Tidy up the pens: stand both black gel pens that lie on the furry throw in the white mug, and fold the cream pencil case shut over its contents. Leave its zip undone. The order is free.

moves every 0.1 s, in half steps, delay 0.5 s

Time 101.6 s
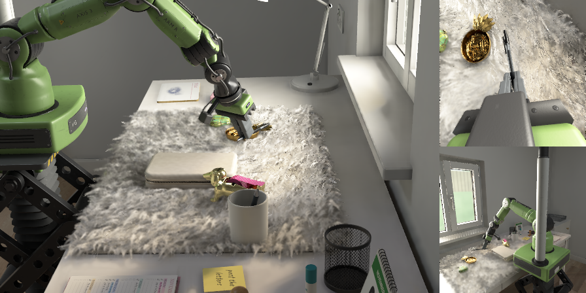C523 R510658646529589535578500437010e451556618

R501438389463476497500
R503440388461476497500
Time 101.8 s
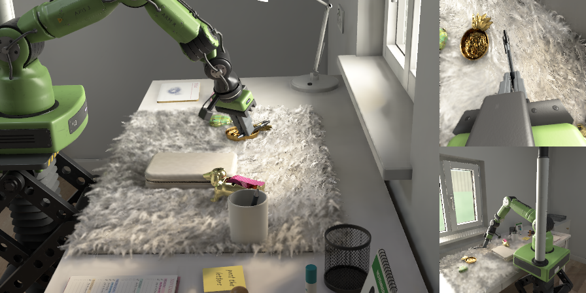C523 R510655643529590534578499438010e450552617

R504440384456474498500
R504442384456472500500
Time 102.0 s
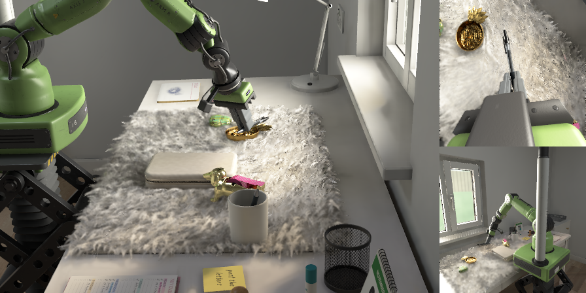C523 R509648635529591530581494441010e447547615

R506442386453470503500
R505446388451470504500
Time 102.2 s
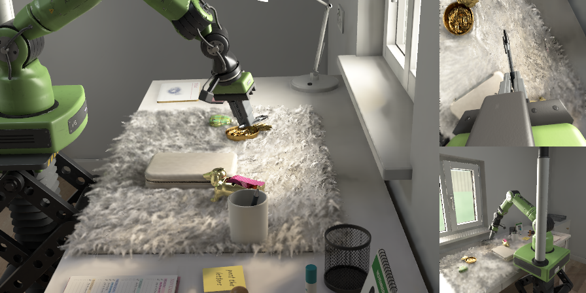C523 R510641624529593521584485449010e444542615

R507452390451470507500
R506458393451472510500
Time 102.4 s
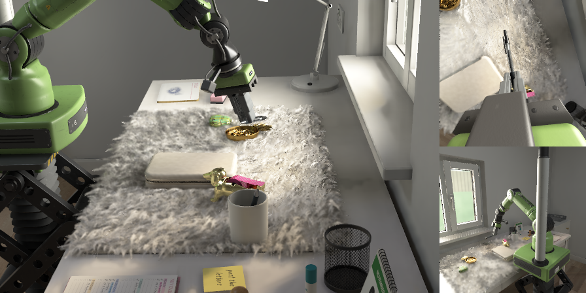C523 R510633609529595507589476462010e442539615

R506464393451472513500
R506470393452472514500
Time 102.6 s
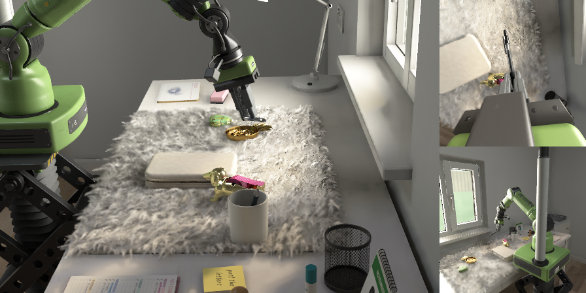C523 R511629600529596498592471472010e441537616

R505480388452474517500
R504492387454476517500
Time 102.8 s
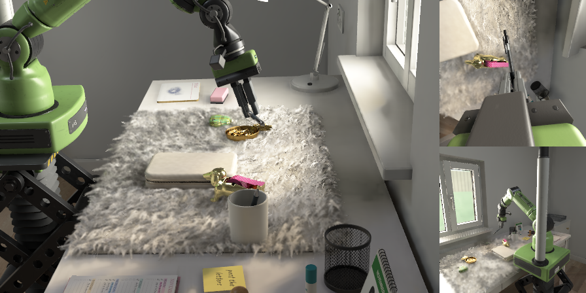C523 R512621584529594481595469492010e441537618

R500508391463482515500
R494522400474488509500
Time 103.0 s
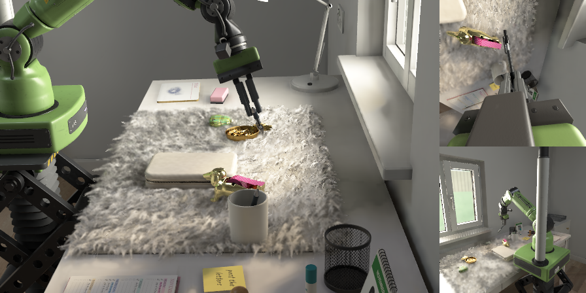C523 R513618576529591471596471504010e442539619

R492530426487494503500
R493530454
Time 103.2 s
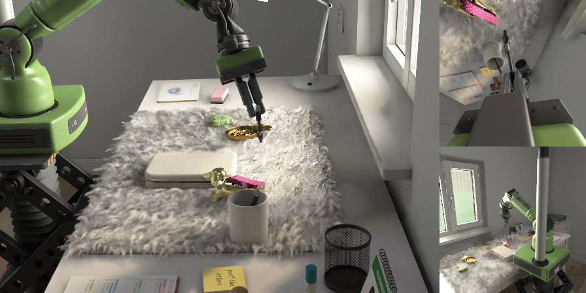C523 R514614561528585455595480522010e445542619

R496518480
hold
